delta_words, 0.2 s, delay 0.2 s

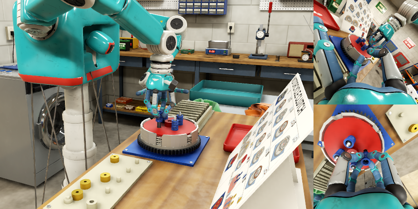R 13 278 869, -1 100 -1, -93 0 37, 17, tips 0 -15 122, 14 0 122, 0 15 122, -15 0 123. L 29 263 1064, 27 -1 -96, 1 -100 1, 12, tips 0 13 123, 96 0 109, 0 -13 123, -93 0 111. Base. Camera 1242, 0 28 96, 100 -2 0

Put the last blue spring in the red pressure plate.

R right 1 down 10 close 15t500509496i485500492m500487493r516500491 L right 0 close 1t500500500i500500500m500500500r497500497 B500500500
